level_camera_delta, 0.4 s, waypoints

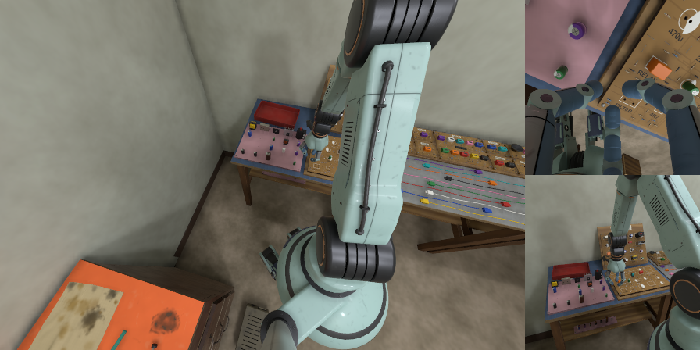R 224 665 474, 2 100 2, 97 -1 -26, 24, tips 0 -20 147, 18 10 146, -17 10 147. Base. Head -32 61. Camera 728, 0 87 48, 100 0 0

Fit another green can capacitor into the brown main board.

R435524491499501502501i500500500m500500500 E500499
